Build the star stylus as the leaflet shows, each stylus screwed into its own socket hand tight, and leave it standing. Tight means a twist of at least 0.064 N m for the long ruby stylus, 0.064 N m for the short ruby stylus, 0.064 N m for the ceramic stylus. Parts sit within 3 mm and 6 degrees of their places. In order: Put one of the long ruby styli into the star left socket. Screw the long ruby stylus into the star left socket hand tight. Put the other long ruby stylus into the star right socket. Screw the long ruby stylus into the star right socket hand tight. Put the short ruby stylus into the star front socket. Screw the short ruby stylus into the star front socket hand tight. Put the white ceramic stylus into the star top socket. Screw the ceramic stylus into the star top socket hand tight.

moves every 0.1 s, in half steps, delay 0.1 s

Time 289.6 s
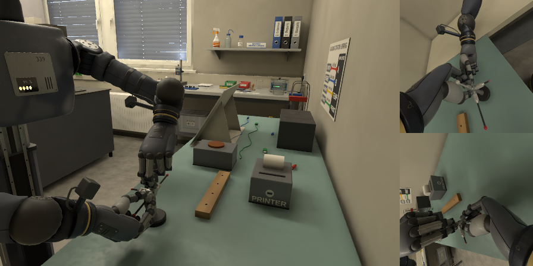C517 R471578374530500595568571479003t514536624i524554625m505556624r490543556l478542551e366536312 L473571382501600502511498599009t514465624i524439625m506441625r491460559l479461553e471539482

L499500498498396497500
L499500498498390497500t501501500r500500501l500500501
L501500497498388497500t501497500i500504500m500504500r499499508l500500506
Ri498495498m500496498 L501500497499404498500t501496500i500505500
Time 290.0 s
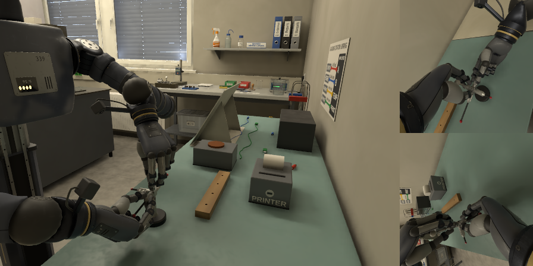C517 R471578374530500595568571479003t514537624i524554625m505556624r490543556l478542551e366536312 L473571382500600502437499577009t514465624i524440625m506441625r491460559l478461553e467545477

L499500498501428497500t500501500i500505500m500504500e485504440
Lt500499500i499501500m500501500
L500500500502504499500t501493498i499502499m500502499r500500499
L501502502503552501500t502486496i499504498m500504498r500500497l501500497
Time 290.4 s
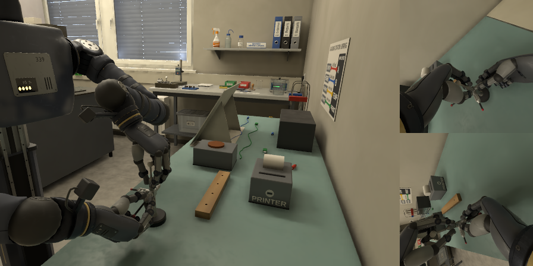C517 R471578374530500595568570479004t514536624i524554625m505556624r490543556l478542551e366536312 L473570382501600501406501535007t514466625i524444626m506444626r490459566l478461559e464548466

L503502501503592501500t502484495i499507498m500506497e531476572
L503500501501608502500i498507497r500500497
L501500502502612503500i498508497m499506497r500500497l501499497
L500500500501608502500
